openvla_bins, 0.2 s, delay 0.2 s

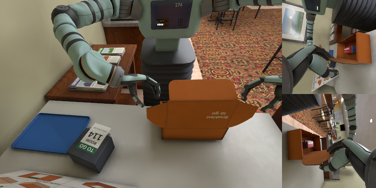R 26 17 484, 50 83 23, 82 -54 18, 44, tips 12 11 104, 17 68 105, 4 68 105. L 343 26 445, -45 82 36, 74 57 -36, 44, tips 12 -11 104, 18 -68 105, 4 -68 105. Base. Camera 1324, -6 -75 -66

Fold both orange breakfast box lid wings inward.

134 135 134 131 142 135 141 128 128 128 128 128 128 128 128 128 127 132 134 130 105 116 140 128 128 128 128 128 128 128 128 128 128 128 128
